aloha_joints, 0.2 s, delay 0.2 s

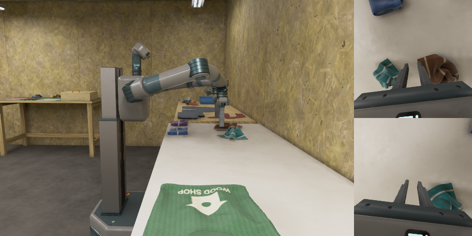R joints 111 27 -113 99 -77 84 -113, 611 -170 911, 0 -17 -99, 0 99 -17, 30. L joints 98 38 -94 99 101 -82 60, 624 155 912, 0 -17 -99, 1 99 -17, 31. Torso joints 601. Base. Camera 369 -1741 1206, -2 99 -16, 100 2 0
[1.710, 0.664, -1.632, 1.727, 1.764, -1.426, 1.044, 0.24, 1.943, 0.479, -1.974, 1.732, -1.345, 1.466, -1.977, 0.24, 0.601, 0.000, 0.000, 0.000]

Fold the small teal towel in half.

[1.710, 0.669, -1.632, 1.731, 1.763, -1.424, 1.044, 0.24, 1.945, 0.476, -1.974, 1.735, -1.347, 1.466, -1.971, 0.24, 0.601, 0.027, -0.035, -0.003]
